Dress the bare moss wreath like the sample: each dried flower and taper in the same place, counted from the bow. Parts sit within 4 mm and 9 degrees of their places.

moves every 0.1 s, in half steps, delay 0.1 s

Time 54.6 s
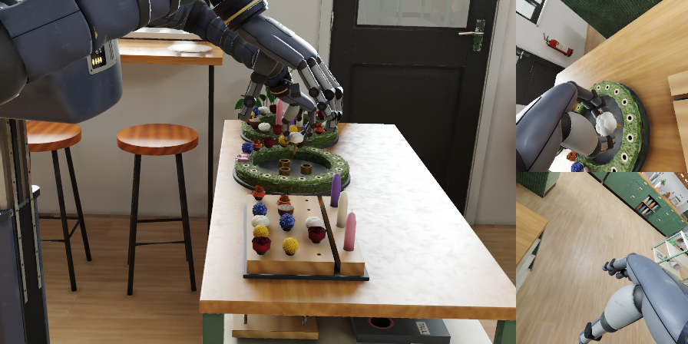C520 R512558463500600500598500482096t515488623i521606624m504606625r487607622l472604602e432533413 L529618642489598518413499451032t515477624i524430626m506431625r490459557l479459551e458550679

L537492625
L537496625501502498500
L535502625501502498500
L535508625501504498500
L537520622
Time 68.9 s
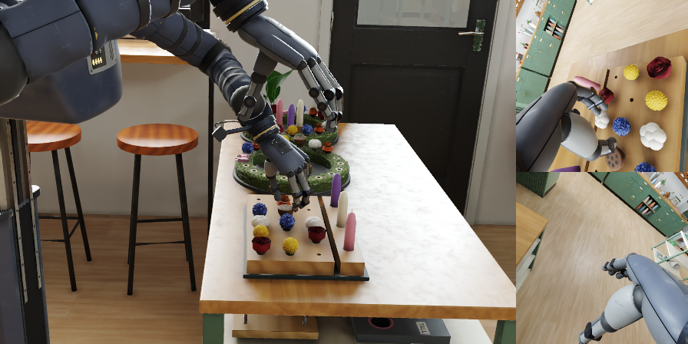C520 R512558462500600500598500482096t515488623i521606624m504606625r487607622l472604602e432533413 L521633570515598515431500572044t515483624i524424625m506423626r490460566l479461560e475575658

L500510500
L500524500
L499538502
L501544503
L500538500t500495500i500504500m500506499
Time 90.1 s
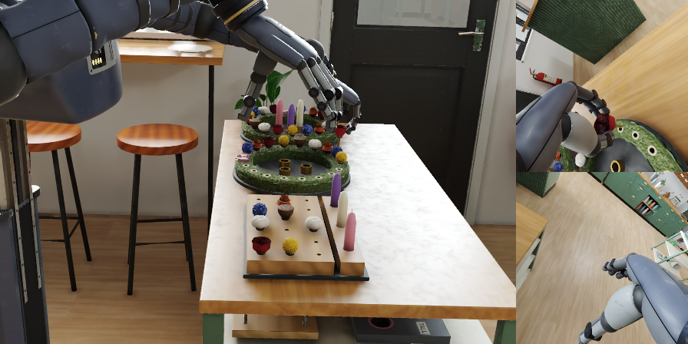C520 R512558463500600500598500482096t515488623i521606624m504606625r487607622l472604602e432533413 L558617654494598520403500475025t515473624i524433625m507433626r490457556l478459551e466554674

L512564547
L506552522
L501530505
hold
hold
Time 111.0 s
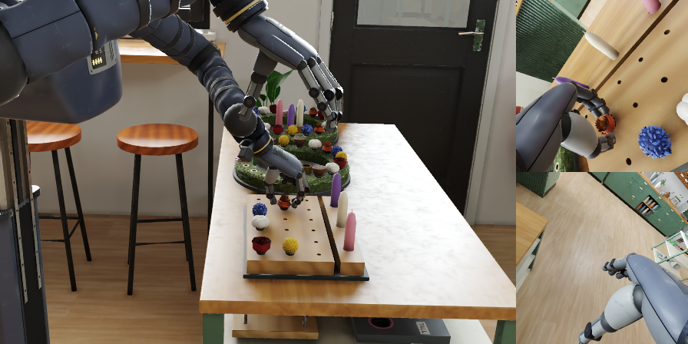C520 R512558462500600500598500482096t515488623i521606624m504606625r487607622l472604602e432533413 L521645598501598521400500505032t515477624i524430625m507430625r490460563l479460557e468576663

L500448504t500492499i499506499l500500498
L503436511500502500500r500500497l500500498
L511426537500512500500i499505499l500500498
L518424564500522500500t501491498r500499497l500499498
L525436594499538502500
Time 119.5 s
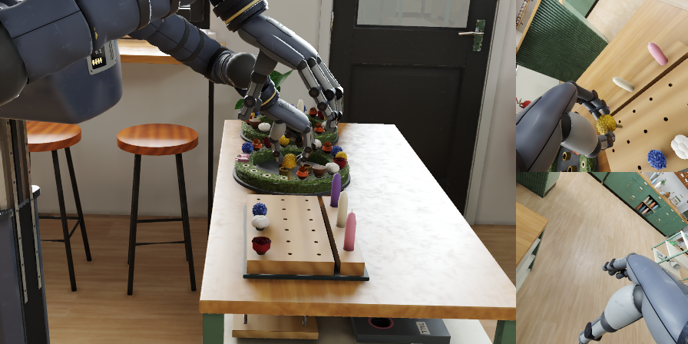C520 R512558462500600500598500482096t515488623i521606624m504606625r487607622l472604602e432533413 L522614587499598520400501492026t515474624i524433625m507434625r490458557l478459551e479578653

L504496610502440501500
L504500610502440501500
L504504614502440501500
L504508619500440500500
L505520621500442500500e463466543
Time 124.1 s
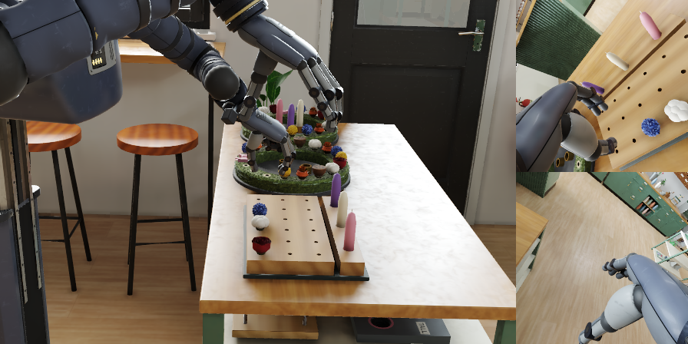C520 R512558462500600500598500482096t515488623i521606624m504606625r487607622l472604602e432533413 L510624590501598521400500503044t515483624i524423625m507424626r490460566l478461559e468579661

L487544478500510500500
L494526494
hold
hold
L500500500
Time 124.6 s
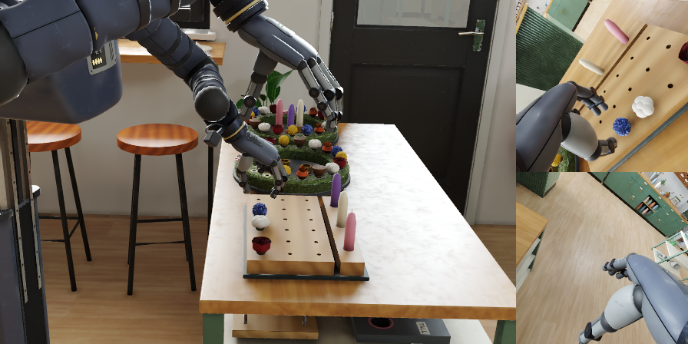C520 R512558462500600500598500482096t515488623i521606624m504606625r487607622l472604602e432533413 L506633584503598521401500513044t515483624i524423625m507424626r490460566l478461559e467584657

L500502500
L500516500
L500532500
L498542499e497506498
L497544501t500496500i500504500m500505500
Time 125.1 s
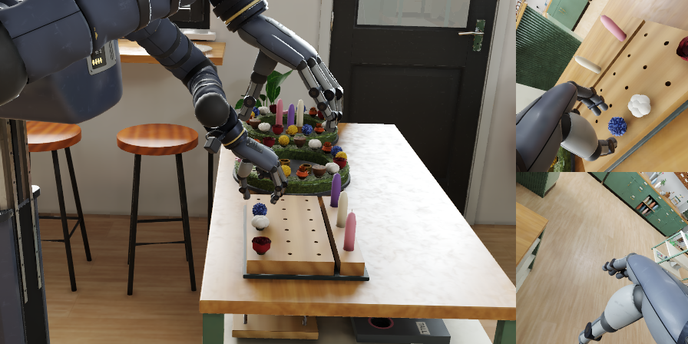C520 R512558462500600500598500482096t515488623i521606624m504606625r487607622l472604602e432533413 L506638584503598521401500513044t515483624i524423625m507424626r490460566l478461559e466585657

L502532501t500495500i500505500m500506500
L500520500i500505500m500506500
L500508500t500496500i500505500m500506500
Lt500496500i500505500m500506500
Lt500496500i500505500m500506500
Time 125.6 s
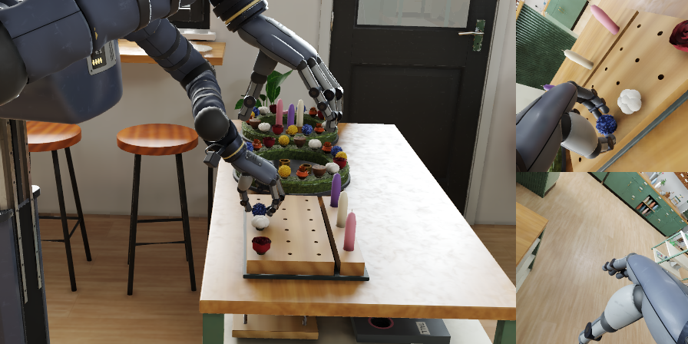C520 R512558462500600500598500482096t515488623i521606624m504606625r487607622l472604602e432533413 L506644584503598521401500513031t515477624i524430625m507432626r490460566l478461559e465587657

Lt500501500i500505500m500501499
Lt500498500i500501500m499503499
Lt500493499i499502499m499504498r500500499l501500499
L500498500t501491499r500500497l501500497
L500486500t500492498m500504499
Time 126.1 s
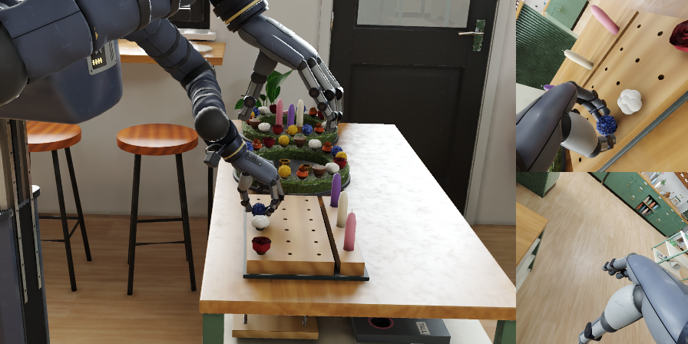C520 R512558462500600500598500482096t515488623i521606624m504606625r487607622l472604602e432533413 L506644584503598521401500513028t515477625i524433625m506434626r490460565l479461559e465587657

L500468500i500503499r500500497l500500497
L501454503m500505499r500500497
L503448507r500500497l500499498
L509442524500494500500
L517436545500488500500
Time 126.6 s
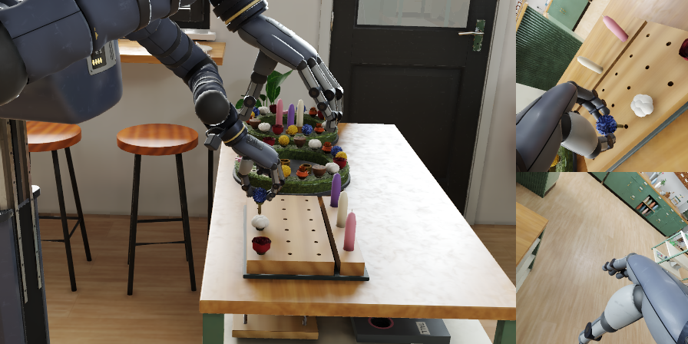C520 R512558462500600500598500482096t515488623i521606624m504606625r487607622l472604602e432533413 L507634585503598520401500512028t515477624i524433625m506434626r490460560l479460555e467584658

L526440574500480500500t500493499r500499499l500500499
L531450597500472500500e482428557
L526462613499464502500e473418561
L517470620500460500500
L508478623502456501500
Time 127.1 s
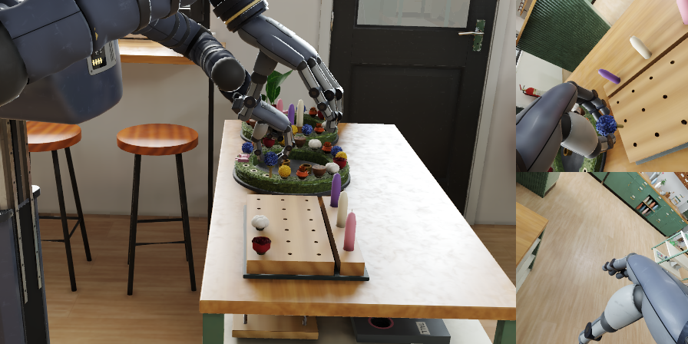C520 R512558463500600500598500482096t515488623i521606624m504606625r487607622l472604602e432533413 L513620612497598520401500483028t515477624i524434625m506435626r490459559l478460554e460564674

L501488627502456501500
L498502625500460500500r499499499
L496518616500464500500
L496536597500472500500
L496550577500480500500
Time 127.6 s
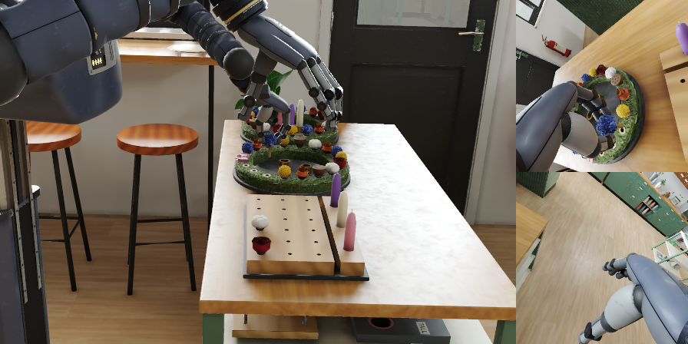C520 R512558463500600500598500482096t515488623i521606624m504606625r487607622l472604602e432533413 L512621641490598518412500452028t515477624i524434625m506435626r490458559l478460553e451546682

L497550547501488498500
L497544524t499491498l501499499
L499526509r500499499
L499508502502500501500i499504499l500499499
L500500500i499504500m500505498r500499499
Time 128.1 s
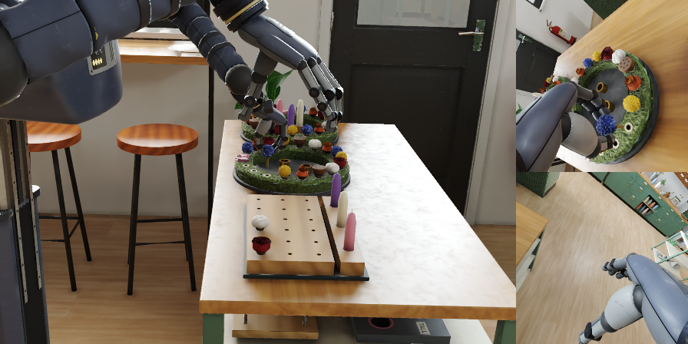C520 R512558463500600500598500482096t515488623i521606624m504606625r487607622l472604602e432533413 L512631651489598517416500446028t514476624i524434625m506434626r490458558l479459553e449545682

L501500498500500500500t501491499m500506498r500500499l500500499
L501502498
L500512500
L501522503
L502528501
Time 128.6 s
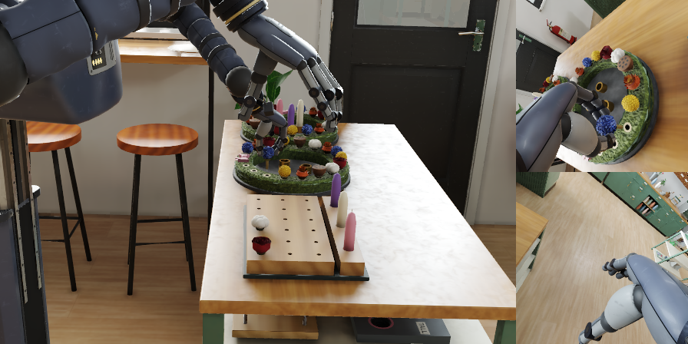C520 R512558462500600500598500482096t515488623i521606624m504606625r487607622l472604602e432533413 L512633651489598517416500446027t515477625i524434626m506435626r490458557l478459552e449546682

L500530500
L498534499
L498534499t500493498i500503499m500504498
L500526500t500498500i500501500m500501500
L498518499t500501500i500499500m500499500
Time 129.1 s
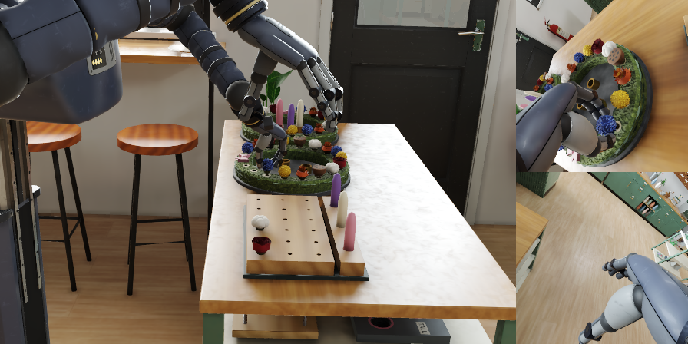C520 R512558462500600500598500482096t515488623i521606624m504606625r487607622l472604602e432533413 L512641651489598517416500446028t515477625i524434626m506435626r490458557l478459552e450552681

Lt500502500i500498500m500498500
L500502500t500503500i500496500m500497500
Lt500504500i500495500m500496500
Lt500506500i500491500m500490500r500500503l500500502
Lt500503500i500494500m500492500r500500504l500500503
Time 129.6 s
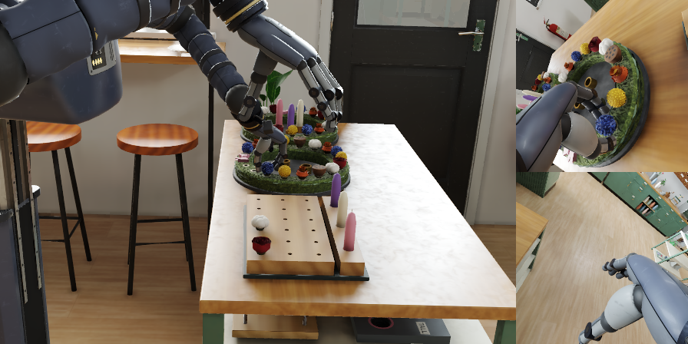C520 R512558462500600500598500482096t515488623i521606624m504606625r487607622l472604602e432533413 L512643651489598517416500446037t515481625i524428626m506430626r490458557l478459552e450553681

Lm500495499r500501503l500501503
Lm500499499r500503504l501503504
L500496500r500502505l501502504
L500480500l501501504
L499460497
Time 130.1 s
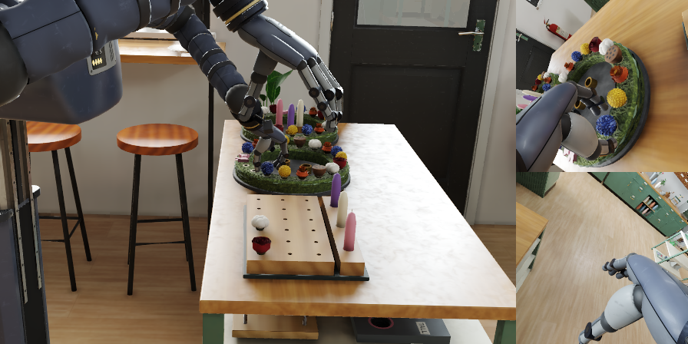C520 R512558462500600500598500482096t515488623i521606624m504606625r487607622l472604602e432533413 L512643651489598517416500446045t515483625i524424626m506423625r490460564l479461558e450553681

L499442486500502500500r500500501
L502430466500508500500
L505428438500514500500
L503438409500522500500t500501500i500498500m500499500
L505454386500530500500e536548479
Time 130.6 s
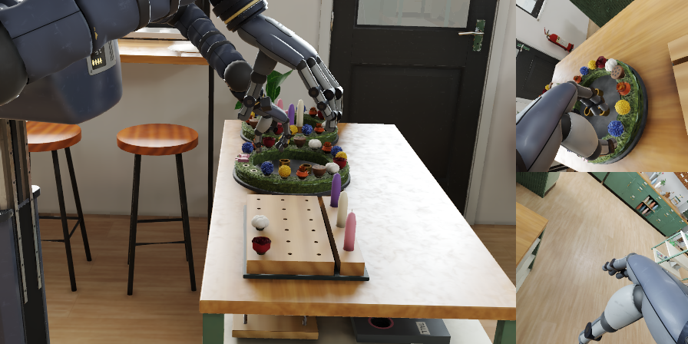C520 R512558463500600500598500482096t515488623i521606624m504606625r487607622l472604602e432533413 L512626641491598518412500452045t515483625i524424626m506423625r490460566l479461559e450548682

L506468376500536500500e548566466
L505482370499542502500e551580454
L500492367499544502500e552582447
L494498369500544500500
L487502369500544500500
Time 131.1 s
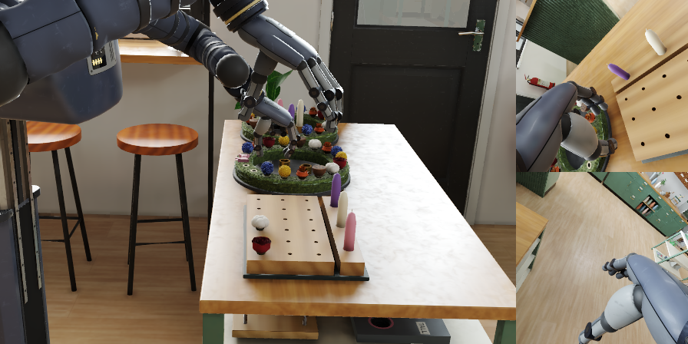C520 R512558463500600500598500482096t515488623i521606624m504606625r487607622l472604602e432533413 L514620607497598520401500487047t514484625i524422626m506422625r490460566l479461559e462566672

L479512371500540500500
L472524379500536500500
L473540398498528499500e527552432
L475552420498520499500
L483554450498512499500
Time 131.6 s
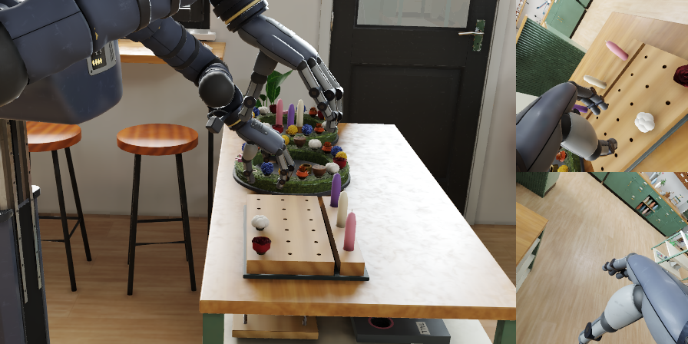C520 R512558462500600500598500482096t515488623i521606624m504606625r487607622l472604602e432533413 L508626575504598521402500519047t514484625i524422626m506422625r490460566l479461559e474584652

L489548475500506500500
L496528491
hold
hold
hold
L499516502
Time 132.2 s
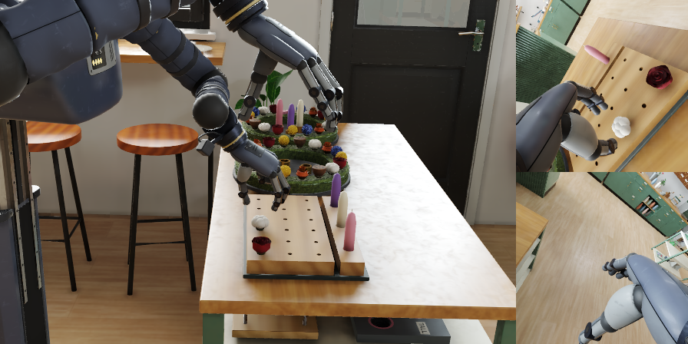C520 R512558462500600500598500482096t515488623i521606624m504606625r487607622l472604602e432533413 L506634570505598521403500523047t514484625i524422626m506422625r490460566l479461559e473590647

L499534502
L499544502
L500542500t501495500i500505500m500504500
L500534500t501494500i500506500m500505500
L500520500t500494500i500506500m500505500
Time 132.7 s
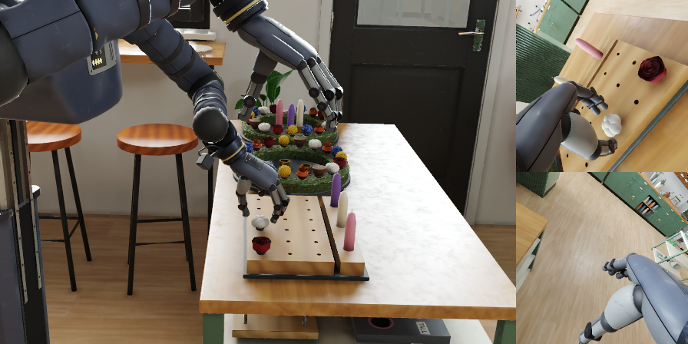C520 R512558462500600500598500482096t515488623i521606624m504606625r487607622l472604602e432533413 L506642570505598521403500523045t515483625i524423626m506423625r490460566l479461559e471592647

L500508500t500495500i500507500m500505500
L500502500t500495500i500507500m500505500
Lt500500499i500502499m500505500
Lt500497499i499503499m500501500
Lt501491498i499505499m500501499r500499499l500500499
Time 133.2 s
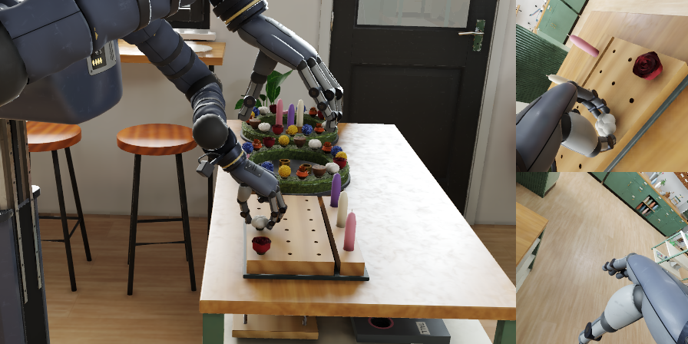C520 R512558462500600500598500482096t515488623i521606624m504606625r487607622l472604602e432533413 L506645570505598521403500523033t515478625i524431626m506430626r490460566l479461559e470593646

Lt501489498m500501499r500500497l501500497
L500498500m500502499
L500484500t501492499m500503499r500500497l501499497
L500466500i499506499r500500497l501500497e511488504
L501450503r500500497l500500498e516482507
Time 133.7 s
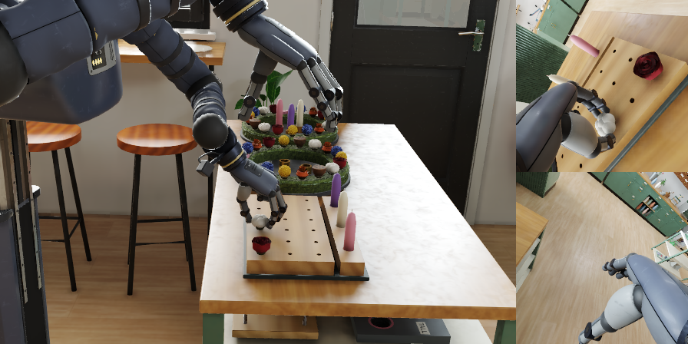C520 R512558462500600500598500482096t515488623i521606624m504606625r487607622l472604602e432533413 L506644570505598521403500523032t515477624i524431626m506430625r490460563l479461556e470592647

L503440511r500500497l500500498e514478511
L507434532499496502500t501491498r500499497l500499498e509470528
L514432559500490500500e500456547
L521442589500484500500m500504499r500499498l500499498e485440568
L529454612500478500500e470426582
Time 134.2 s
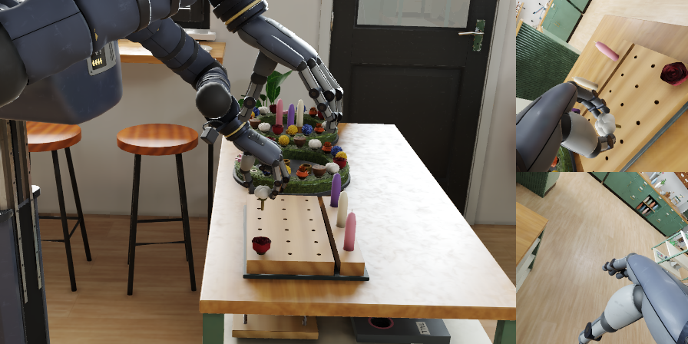C520 R512558462500600500598500482096t515488623i521606624m504606625r487607622l472604602e432533413 L508628577504598520402500520031t515477624i524431626m506430625r490459558l479460553e473585653

L525468626500472500500e456418586
L518480630500468500500i499506498r499499499l500499499
L507486632500466500500
L497486633502466501500
L487488634502466501500m500503499r500498499
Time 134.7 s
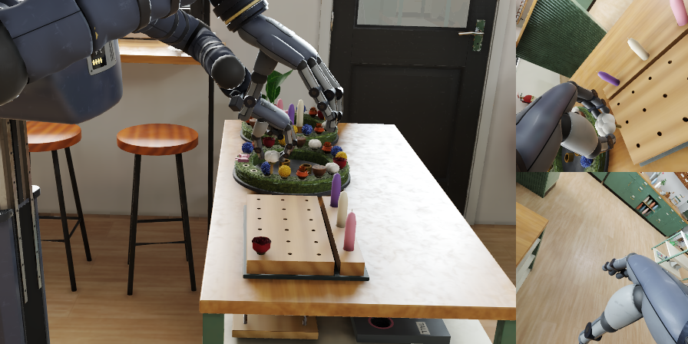C520 R512558463500600500598500482096t515488623i521606624m504606625r487607622l472604602e432533413 L513620610499598520400500494031t515477624i524431626m506430625r490458556l478459551e460562674

L480494632500468500500
L474504629500470500500
L470518624500472500500
L473536607500478500500
L478550584502486501500
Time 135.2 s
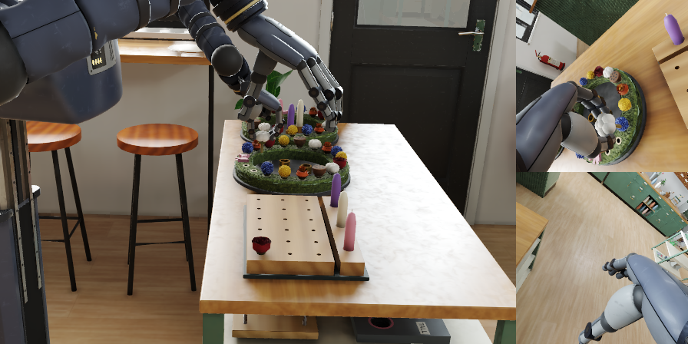C520 R512558463500600500598500482096t515488623i521606624m504606625r487607622l472604602e432533413 L507620645493598519406500465031t515477624i524431625m506430625r490457556l478458551e444532684

L484556554502492501500
L493550528500496500500
L497530510
hold
hold
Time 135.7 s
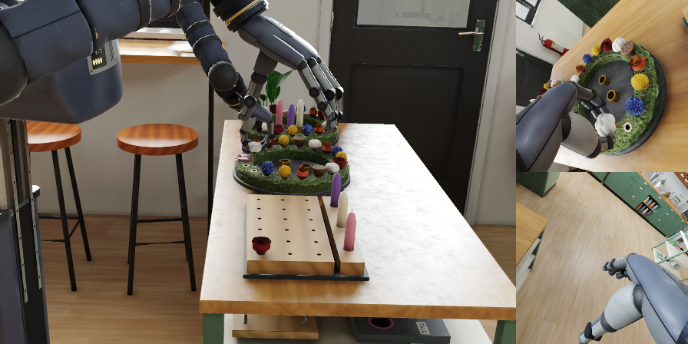C520 R512558463500600500598500482096t515488623i521606624m504606625r487607622l472604602e432533413 L503632658491598518409500459031t515477624i524431625m506430625r490457556l478458551e444531684

hold
L501512498
L501524498
L501530498
L501530498
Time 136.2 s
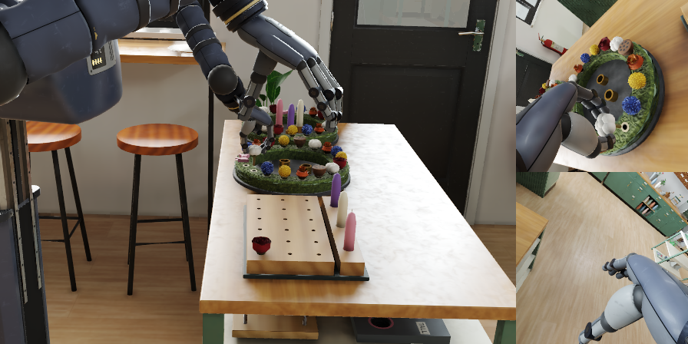C520 R512558462500600500598500482096t515488623i521606624m504606625r487607622l472604602e432533413 L503635658491598518409500458031t515477624i524431625m506430625r490457556l478458551e444533684

L500532500
L499532502t500493499i500504499
L500526500t500498500i500501500m500501500
L500518500t500501500i500499500m500499500
Lt500502500i500498500m500498500
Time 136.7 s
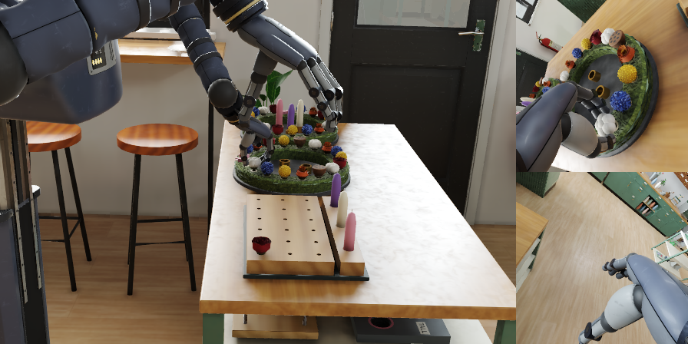C520 R512558462500600500598500482096t515488623i521606624m504606625r487607622l472604602e432533413 L503643658491598519409500459032t515478624i524431625m506430625r490457556l478458551e446540683

Lt500503500i500497500m500496500
Lt500504500i500496500m500495500
Lt500505500i500493500m500494500r500502504l500501504
Ll500501503
Lr500502506l501502505
